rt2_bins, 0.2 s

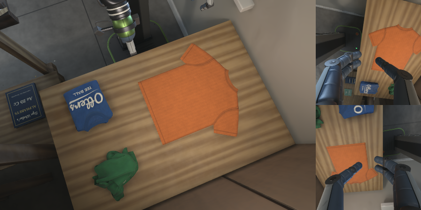R 400 -140 344, 0 0 -100, -100 7 0, 28, tips 0 -23 145, 12 22 147, -12 22 147. L 354 151 343, 0 0 -100, 100 4 0, 32, tips 0 25 145, 12 -24 147, -12 -24 147. Base. Camera 743 -194 973, -18 8 -98, 43 90 0

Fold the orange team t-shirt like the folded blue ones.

0 128 128 125 128 128 128 198 128 128 128 128 128 128 128 128 128 128 128 125 128 128 128 190 128 128 128 128 128 128 128 128 128 128 128 128
